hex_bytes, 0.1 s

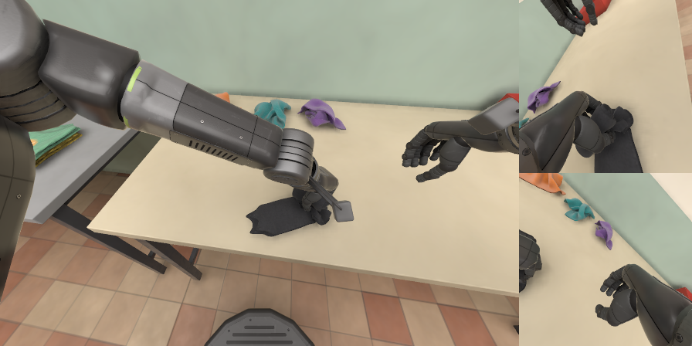R 323 262 241, 0 100 0, 1 0 100, 25, tips 15 27 124, 21 67 125, 4 67 125, -13 68 121, -28 69 110. L 136 383 231, -3 100 -2, -85 -3 -53, 15, tips 16 -28 124, 22 -59 126, 4 -58 125, -13 -53 122, -28 -54 110. Base. Head 0 34. Camera 400, 0 75 66, 100 0 0

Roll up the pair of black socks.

800800800800800800BD0800800800800800800800800800800800800800800800803810801800800800E1C8008008008008008008008008008008008007FF80C800800800800800800
